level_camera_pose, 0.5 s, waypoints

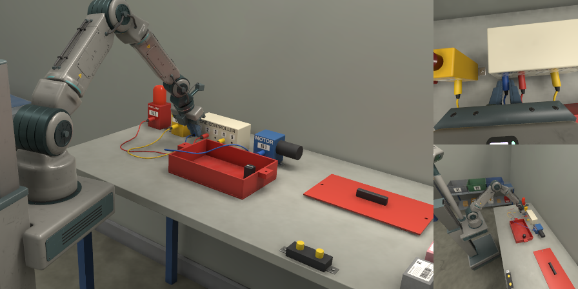R -47 622 1724, 29 87 39, 79 0 -61, 14. Base. Camera 1470, 2 36 93, 100 -5 0
R488656681529587539579500439014 B500500500

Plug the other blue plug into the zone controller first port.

R488655681530587540580501439031
